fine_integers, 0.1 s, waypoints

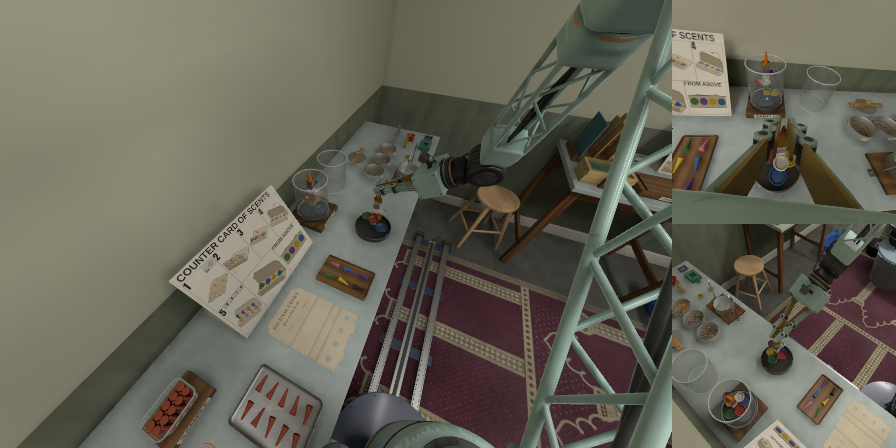R 706 374 236, 12 78 -61, 99 -16 0, 12. Base. Camera 50 244 781, 59 28 -76, 43 -90 0
70553,37362,23593,-18290,-15576,-8925,1153,0,0,0

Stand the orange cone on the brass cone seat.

70463,37332,22286,-18428,-15523,-8932,884,49,-6,0
